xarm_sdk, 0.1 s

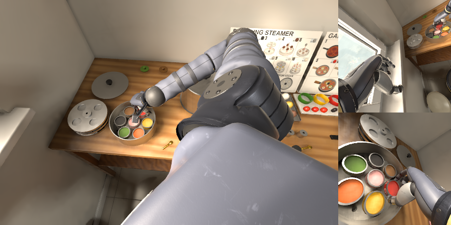R 415 -309 913, 0 -10 -99, 100 -1 0, 31, tips 15 15 124, 15 78 125, 7 45 63, -10 42 56, -22 41 51. L 420 261 1255, 0 0 -100, -77 63 0, 40, tips 15 -9 124, 15 -84 126, 6 -44 74, -10 -40 66, -21 -39 59. Base. Head -56 58. Camera 89 -57 1528, 30 -44 -85, -83 -56 0
right.set_servo_cartesian([415.1, -309.4, 912.8, 180.0, 5.9, 89.5])
right.set_gripper_position(275)
right.move_thumb(15.0, 15.4, 124.4)
right.move_index(15.0, 77.9, 125.2)
right.move_middle(6.7, 45.1, 62.6)
right.move_ring(-9.9, 42.2, 56.1)
right.move_little(-21.6, 41.4, 51.1)
left.set_servo_cartesian([420.3, 260.7, 1255.2, 179.8, 0.1, -129.4])
left.set_gripper_position(350)
left.move_thumb(15.3, -9.3, 124.3)
left.move_index(15.4, -84.3, 125.5)
left.move_middle(6.2, -43.5, 74.2)
left.move_ring(-9.8, -40.2, 65.8)
left.move_little(-21.3, -39.4, 59.3)
base.move(0.0, 0.0, 0.0)
head.move(-55.9, 58.0)

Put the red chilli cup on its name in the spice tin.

right.set_servo_cartesian([415.2, -309.4, 905.7, 179.9, 5.8, 89.5])
right.set_gripper_position(143)
right.move_thumb(16.9, 39.7, 119.4)
right.move_index(17.5, 54.2, 120.3)
right.move_middle(6.7, 44.6, 62.9)
right.move_ring(-10.0, 42.4, 55.8)
right.move_little(-21.1, 40.8, 51.2)
left.set_servo_cartesian([420.2, 260.8, 1255.2, 179.8, 0.1, -129.4])
left.move_thumb(15.3, -9.5, 124.3)
left.move_index(15.4, -83.8, 125.5)
left.move_middle(6.2, -43.5, 74.3)
left.move_ring(-9.9, -40.1, 65.4)
left.move_little(-21.1, -39.4, 59.3)
